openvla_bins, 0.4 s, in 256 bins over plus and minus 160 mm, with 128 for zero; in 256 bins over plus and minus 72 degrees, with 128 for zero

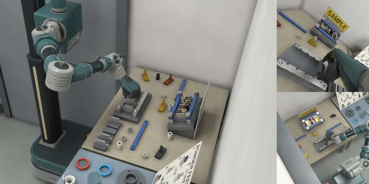R -35 29 1691, -5 77 64, 94 26 -24, 25, tips 16 20 124, 15 73 125, 6 45 63, -10 43 56, -22 42 51. Base. Camera 1170, 5 -78 -63

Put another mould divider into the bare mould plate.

127 140 138 128 128 128 25 128 128 128 128 128 128 128 128 128 128 128 128 128 128 128 128 128 128
